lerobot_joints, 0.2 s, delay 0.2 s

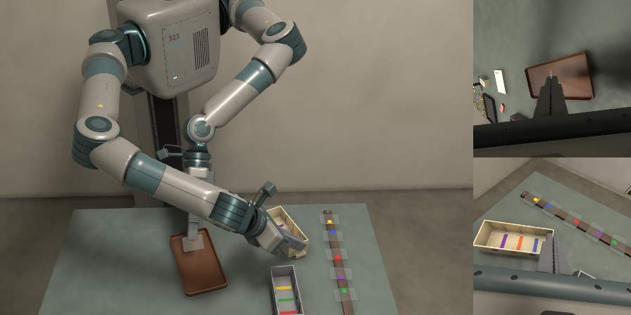R joints 90 40 -107 69 -42 48 -67, 776 -197 35, 20 68 -71, 96 -29 0, 1. L joints 100 -20 -112 77 -113 44 -9, 591 -378 55, 42 -47 -78, -69 40 -61, 0. Torso joints 654. Camera 1381 -924 1000, -60 53 -60, 67 74 -2
{"right_j1.pos": 89.9, "right_j2.pos": 40.4, "right_j3.pos": -106.5, "right_j4.pos": 69.4, "right_j5.pos": -41.8, "right_j6.pos": 47.7, "right_j7.pos": -66.8, "right_grip.pos": 1, "left_j1.pos": 99.9, "left_j2.pos": -20.1, "left_j3.pos": -111.6, "left_j4.pos": 76.9, "left_j5.pos": -112.9, "left_j6.pos": 44.4, "left_j7.pos": -9.4, "left_grip.pos": 0, "t1.pos": 653.9}

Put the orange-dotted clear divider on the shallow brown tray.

{"right_j1.pos": 89.8, "right_j2.pos": 40.4, "right_j3.pos": -106.5, "right_j4.pos": 69.3, "right_j5.pos": -41.8, "right_j6.pos": 47.8, "right_j7.pos": -66.9, "right_grip.pos": 0, "left_j1.pos": 99.1, "left_j2.pos": -19.7, "left_j3.pos": -111.3, "left_j4.pos": 77.1, "left_j5.pos": -114.6, "left_j6.pos": 44.3, "left_j7.pos": -8.7, "left_grip.pos": 0, "t1.pos": 654.6}
